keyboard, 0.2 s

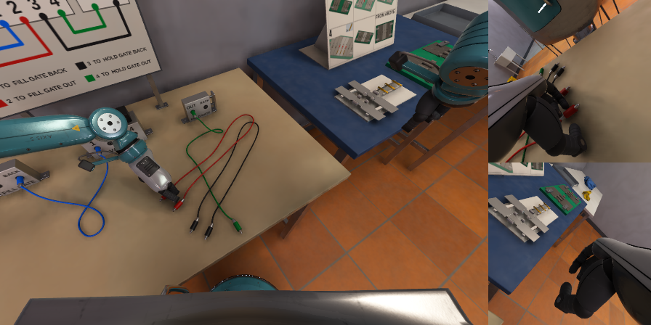R 374 316 310, 0 100 0, 86 0 52, 10, tips 17 29 106, 18 65 107, 6 44 74. L -213 499 230, 0 100 0, -83 0 55, 19, tips 17 -23 106, 17 -70 107, 7 -44 74. Base. Head -1 56. Camera 496, 0 83 56, 100 0 0

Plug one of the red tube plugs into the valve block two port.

L> d1 f2 x1
